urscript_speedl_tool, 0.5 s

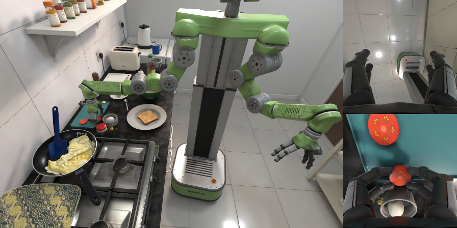R -475 834 917, 0 100 0, 7 0 100, 27, tips 19 -22 131, 18 22 131, -18 21 130, -18 -20 130. L 568 697 509, -19 97 -15, -98 -17 13, 126, tips 18 74 147, 18 -74 147, -18 -74 147, -18 74 147. Base. Camera 848, 2 65 76, 100 -2 0

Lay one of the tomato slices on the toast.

speedl(in_tool([0.000, -0.001, 0.001, 0.00, 0.00, 0.00]), a=5) # right
rq_move(149) # right
set_thumb([0.000, -0.029, 0.007]) # right
set_index([0.000, 0.028, 0.008]) # right
set_middle([0.000, 0.028, 0.006]) # right
set_ring([0.000, -0.029, 0.007]) # right
speedl(in_tool([0.000, 0.000, 0.000, 0.00, 0.00, 0.00]), a=5) # left
rq_move(0) # left
set_thumb([0.000, 0.000, 0.000]) # left
set_index([0.000, 0.000, 0.000]) # left
set_middle([0.000, 0.000, 0.000]) # left
set_ring([0.000, 0.000, 0.000]) # left
set_base([0.000, 0.000, 0.000])
